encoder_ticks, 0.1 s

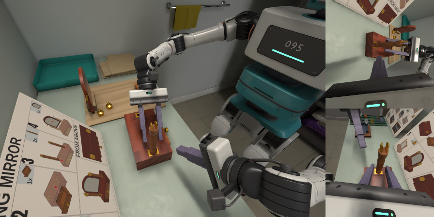R joints 63 38 -60 80 -85 59 140, 608 -90 932, 27 68 -68, 93 -37 0, 42. L joints 47 10 -19 77 -110 92 36, 565 12 958, 7 -78 -62, 5 -61 79, 0. Torso joints 363. Base. Camera 762 167 1367, -42 -58 -70, -84 55 6
2760,2482,1363,2955,1081,2718,3637,42,2579,2164,1835,2921,798,3092,2455,0,363,0,0,2048

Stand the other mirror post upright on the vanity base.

2785,2522,1361,2985,1083,2767,3649,42,2579,2164,1835,2922,797,3091,2455,0,363,0,0,2048
